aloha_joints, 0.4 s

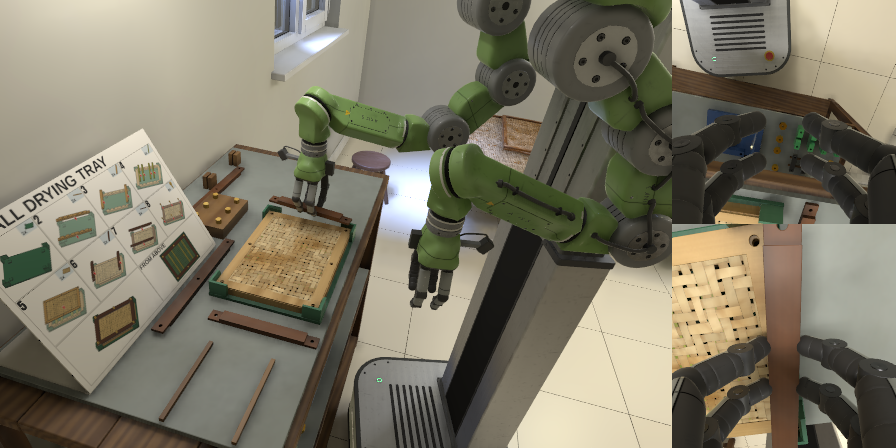R joints -9 -28 57 75 131 132 -108, 416 -144 81, -1 -1 -100, -37 -93 1, 17, tips 19 -16 146, 18 17 146, -18 16 146, -18 -17 146. L joints -3 -55 26 138 126 140 34, 194 192 123, 0 0 -100, 7 100 0, 27, tips 18 21 146, 18 -21 146, -18 -22 146, -18 22 146. Torso joints 802. Base. Camera 410 785 665, -6 -83 -56, -100 0 10
[-0.050, -0.960, 0.454, 2.413, 2.197, 2.448, 0.601, 0.21, 0.018, 0.021, 0.146, 0.018, -0.021, 0.146, -0.018, -0.022, 0.146, -0.018, 0.022, 0.146, -0.162, -0.481, 0.999, 1.303, 2.284, 2.312, -1.878, 0.14, 0.019, -0.016, 0.146, 0.018, 0.017, 0.146, -0.018, 0.016, 0.146, -0.018, -0.017, 0.146, 0.802, 0.000, 0.000, 0.000]

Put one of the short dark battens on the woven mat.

[-0.048, -0.960, 0.454, 2.413, 2.197, 2.448, 0.600, 0.21, 0.019, 0.021, 0.146, 0.018, -0.022, 0.146, -0.018, -0.022, 0.146, -0.018, 0.021, 0.146, -0.186, -0.464, 0.973, 1.283, 2.319, 2.261, -1.940, 0.02, 0.019, 0.008, 0.134, 0.018, -0.017, 0.127, -0.018, -0.016, 0.129, -0.018, 0.015, 0.129, 0.802, 0.000, 0.000, 0.000]
